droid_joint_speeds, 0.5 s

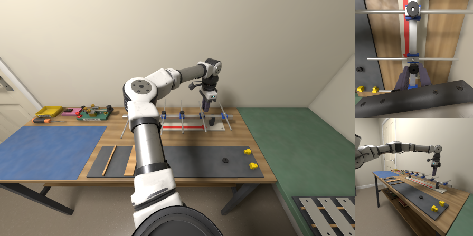R joints -24 110 99 76 68 86 -154, 821 -153 934, 0 -1 -100, 97 24 -1, 24. Torso joints 569. Base. Head 0 42. Camera 254 0 1368, 74 0 -67, 0 -100 0

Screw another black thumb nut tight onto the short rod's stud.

[-0.06, -0.01, 0.01, 0.07, 0.01, -0.03, 0.00, 0.87, 0.000, 0.000, 0.000, 0.000, 0.00, 0.00]
